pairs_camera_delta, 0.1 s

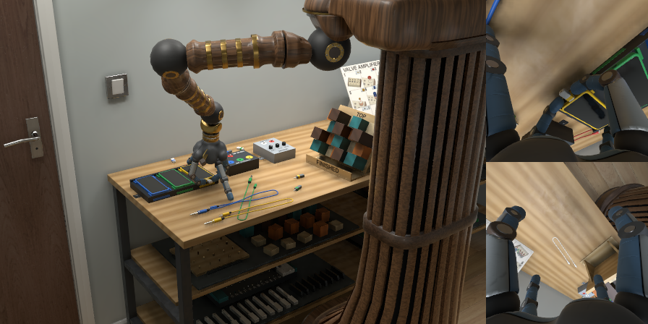R 677 -321 2400, 1 92 39, -83 22 -51, 195, tips 0 -110 179, 109 0 179, 0 109 179, -109 0 179. L -126 75 2155, -7 87 49, -83 23 -52, 25, tips 0 23 162, 145 0 158, 0 -22 163, -144 0 159. Base. Camera 938, -1 -92 -39

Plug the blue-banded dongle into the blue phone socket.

R: position x=+0 y=+0 z=+0 index index_x=+0 index_y=+0 index_z=+0 middle middle_x=+0 middle_y=+0 middle_z=+0 ring ring_x=+0 ring_y=+0 ring_z=+0 | L: position x=+0 y=-2 z=-1 grip=+1 thumb thumb_x=+0 thumb_y=+1 thumb_z=+0 index index_x=+1 index_y=+0 index_z=+0 middle middle_x=+1 middle_y=+0 middle_z=+0 ring ring_x=-2 ring_y=+0 ring_z=-1 | base forward=+0 left=+0 turn_left=+0.0
